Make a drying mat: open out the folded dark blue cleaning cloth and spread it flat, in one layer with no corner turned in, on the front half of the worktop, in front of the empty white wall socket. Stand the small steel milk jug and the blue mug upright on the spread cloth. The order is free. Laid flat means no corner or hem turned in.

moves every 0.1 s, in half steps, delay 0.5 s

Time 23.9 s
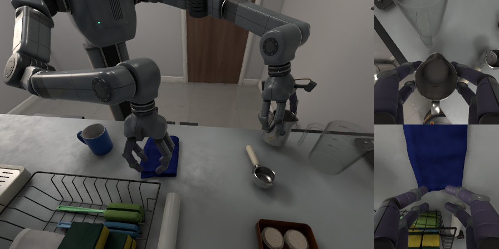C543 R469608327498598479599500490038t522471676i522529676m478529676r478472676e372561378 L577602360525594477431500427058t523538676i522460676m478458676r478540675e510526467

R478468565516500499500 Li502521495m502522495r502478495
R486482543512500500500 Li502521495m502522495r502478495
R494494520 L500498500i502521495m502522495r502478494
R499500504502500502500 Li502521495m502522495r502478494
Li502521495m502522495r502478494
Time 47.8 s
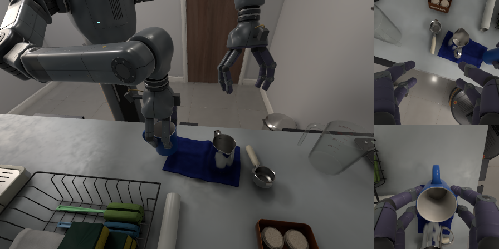C543 R482599345499600501511499599060t523461676i522540676m478539676r478461676e377544372 L544571374505594466401500485098t523559676i522441676m478442676r478558676e529509501

R500530498
R500522498
R500512498
hold
L502502500
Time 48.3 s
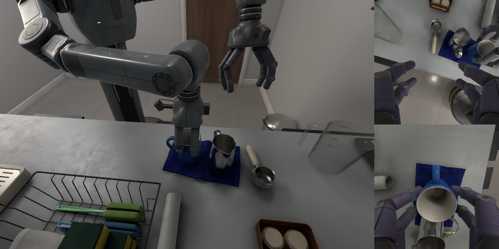C543 R498606343499600501511499599060t523461676i522540676m478539676r478461676e399539380 L545571374505594466401500485098t523559676i522441676m478442676r478558676e529509501

hold
hold
hold
hold
hold
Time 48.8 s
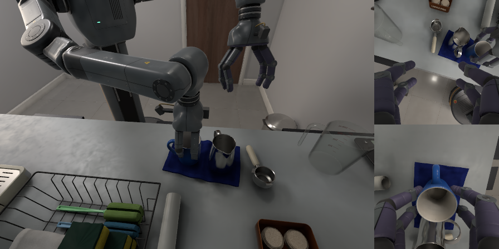C543 R498608343500600500511500599060t523461676i522540676m478539676r478461676e399541381 L544571374505594466401500485098t523559676i522441676m478442676r478558676e529509501

hold
R500500498 L502500498
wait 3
R500502500
hold
R500498500
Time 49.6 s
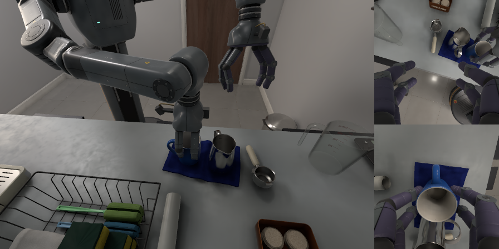C543 R498608343500600500511500599060t523461676i522540676m478539676r478461676e399541381 L544571374505594466401500485098t523559676i522441676m478442676r478558676e529509501

Ri501478495m501478495r501521495
Ri501478495m501478495r501521495
Ri501478495m501478495r501521495 L500500500
R500500500t499509498i501487497m501487497r501513497
Rt500502500i500498500m500498500r500502500
Rt500499500i500501500m500501500r500499500
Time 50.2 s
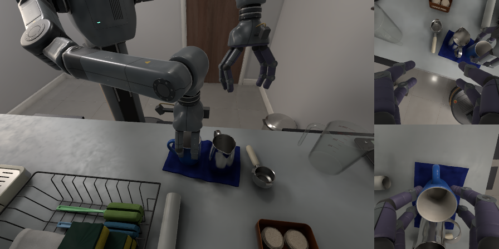C543 R498608342500600500511500599060t523461676i522540676m478539676r478461676e399541381 L545571374505594466401500485098t523559676i522441676m478442676r478558676e529509501

Rt500497500i500502500m500502500r500498500
Rt500496500i500503500m500503500r500497500
Rt500494500i500506500m500506500r500493500
Rt500486500i500515500m500514500r500484500
Rt499486500i500515500m500515500r500484500
Ri500510500
Ri500504500
hold
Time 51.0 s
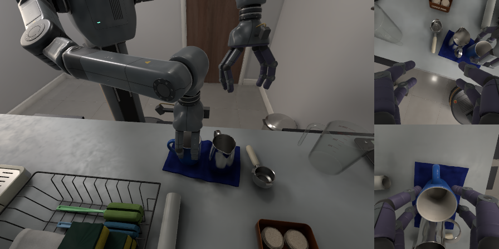C543 R498608342500600500511500599067t523457676i522543676m478542676r478458676e399541381 L545571374505594466401500485098t523559676i522441676m478442676r478558676e529509501

hold
R498492500
R498474500
R498450500
R496428503
R493418516
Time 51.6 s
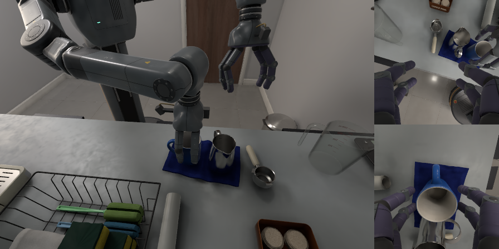C543 R498608342500600500511500599096t522442676i522558676m478558676r478442676e399541381 L545571374505594466401500485098t523559676i522441676m478442676r478558676e529509501

R485420540
R475430560
R468440578
R465450591
R464454595
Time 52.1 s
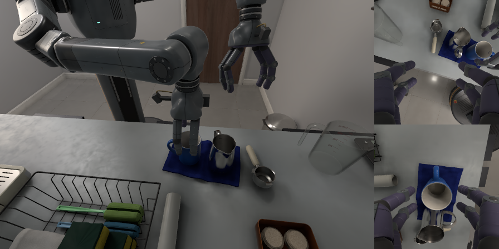C543 R498596343500600500511500599096t522442676i522558676m478558676r478442676e398537379 L545571374505594466401500485098t523559676i522441676m478442676r478558676e529509501

R466456588e466482484
R472464573e472462483
R480474553e479464488
R491488526e493482495
hold
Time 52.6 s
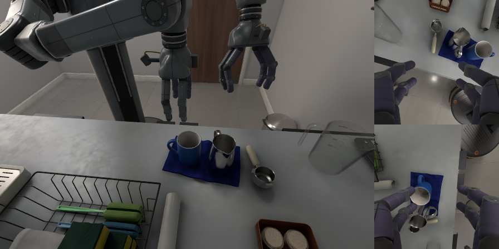C543 R490578362501600499511501599097t522442676i522558676m478558676r478442676e387536373 L545571374505594466401500485098t523559676i522441676m478442676r478558676e529509501

R500502500
hold
hold
hold
hold
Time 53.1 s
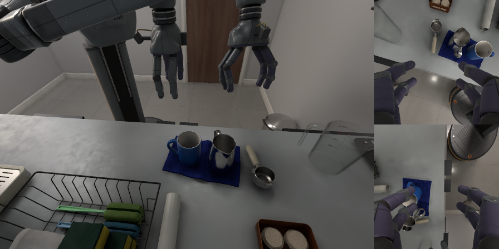C543 R484571377501600499511501599097t522442676i522558676m478558676r478442676e381530370 L544571374505594466401500485098t523559676i522441676m478442676r478558676e529509501

hold
hold
hold
hold
hold
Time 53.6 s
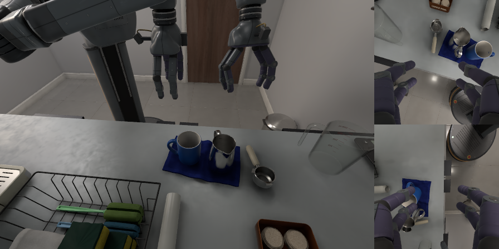C543 R484571377500600500511500599097t522442676i522558676m478558676r478442676e381530370 L545571374505594466401500485098t523559676i522441676m478442676r478558676e529509501

hold
hold
hold
hold
hold
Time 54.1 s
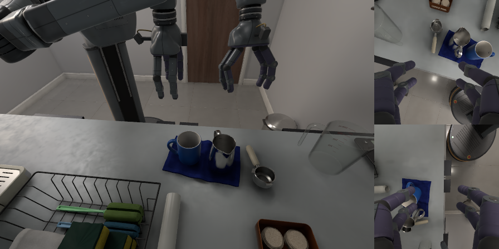C543 R484571377500600500511500599097t522442676i522558676m478558676r478442676e381530370 L545571374505594466401500485098t523559676i522441676m478442676r478558676e529509501

done
